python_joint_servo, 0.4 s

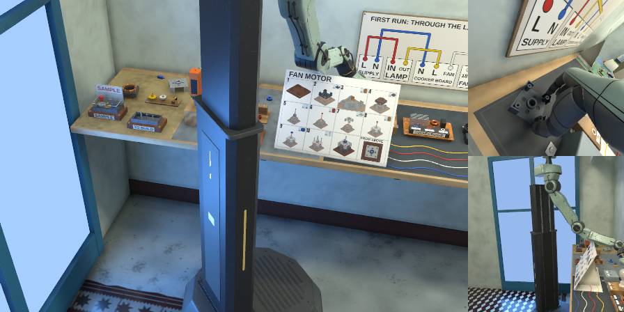R joints -34 26 47 -36 -54 69, 645 274 30, 1 0 -100, 95 -32 1, 47, tips 19 12 149, 20 104 150, 8 53 84, -13 48 75. Torso joints 826. Base. Camera -760 -1268 1183, 38 72 -58, 89 -46 1
arm.servo_j([-0.589, 0.461, 0.816, -0.634, -0.943, 1.205])
arm.gripper.move(0.047)
arm.move_thumb(0.019, 0.012, 0.149)
arm.move_index(0.020, 0.104, 0.150)
arm.move_middle(0.008, 0.053, 0.084)
arm.move_ring(-0.013, 0.048, 0.075)
torso.move(0.826)
base.move(0.000, 0.000, 0.000)

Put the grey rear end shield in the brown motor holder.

arm.servo_j([-0.598, 0.465, 0.821, -0.633, -0.956, 1.207])
arm.gripper.move(0.033)
arm.move_thumb(0.021, 0.043, 0.144)
arm.move_index(0.022, 0.072, 0.146)
arm.move_middle(0.008, 0.053, 0.077)
arm.move_ring(-0.013, 0.049, 0.070)
